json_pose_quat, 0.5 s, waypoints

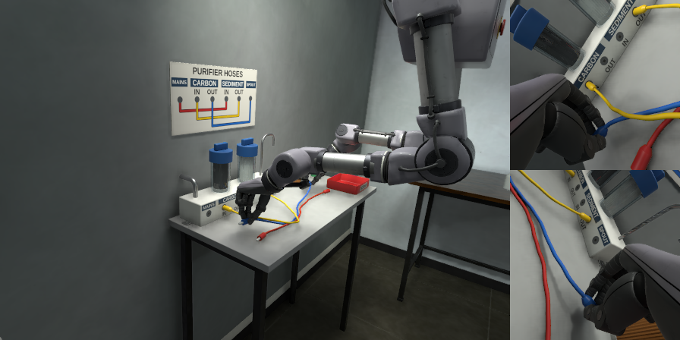R 417 -182 47, 27 -8 -96, 67 73 13, 7, tips 14 34 123, 21 58 126, 5 55 124, -12 43 55, -28 41 50. L 372 261 52, 18 20 -96, -95 30 -11, 7, tips 13 -34 123, 21 -58 125, 5 -56 123, -12 -43 56, -28 -40 51. Base. Camera -129 897 421, 58 -76 -27, -79 -62 4
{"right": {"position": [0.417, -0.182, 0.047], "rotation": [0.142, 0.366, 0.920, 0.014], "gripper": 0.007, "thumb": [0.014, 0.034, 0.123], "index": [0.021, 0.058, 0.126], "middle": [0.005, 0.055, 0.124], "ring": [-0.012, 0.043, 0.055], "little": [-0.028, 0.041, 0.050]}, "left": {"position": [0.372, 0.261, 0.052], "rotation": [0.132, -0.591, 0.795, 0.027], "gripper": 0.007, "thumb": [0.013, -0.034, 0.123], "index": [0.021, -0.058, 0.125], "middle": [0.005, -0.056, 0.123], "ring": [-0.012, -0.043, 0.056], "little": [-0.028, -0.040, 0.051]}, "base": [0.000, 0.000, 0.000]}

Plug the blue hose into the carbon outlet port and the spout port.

{"right": {"position": [0.424, -0.143, 0.051], "rotation": [0.148, 0.255, 0.954, 0.056], "gripper": 0.000, "thumb": [0.021, 0.063, 0.110], "index": [0.019, 0.038, 0.117], "middle": [0.005, 0.042, 0.117], "ring": [-0.012, 0.042, 0.056], "little": [-0.028, 0.040, 0.051]}, "left": {"position": [0.394, 0.230, 0.070], "rotation": [0.140, -0.436, 0.889, -0.013], "gripper": 0.000, "thumb": [0.023, -0.075, 0.101], "index": [0.019, -0.034, 0.113], "middle": [0.005, -0.039, 0.113]}}
